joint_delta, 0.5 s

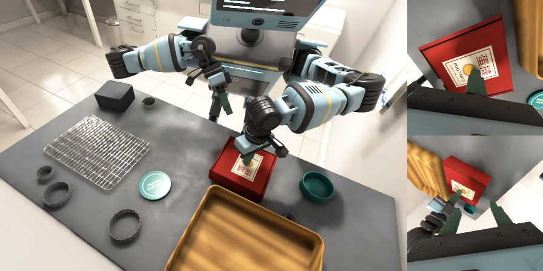R joints 129 35 -66 130 81 -77 -13, 440 -19 169, 36 53 -76, -83 -19 -53, 66. L joints 144 20 -102 86 -73 86 106, 566 81 74, 1 0 -100, 69 -73 0, 0. Torso joints 247. Base. Camera 982 3 628, -65 -12 -75, -24 97 6

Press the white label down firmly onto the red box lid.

R500500500499500500499500 L491507496519492490511500 B500500500
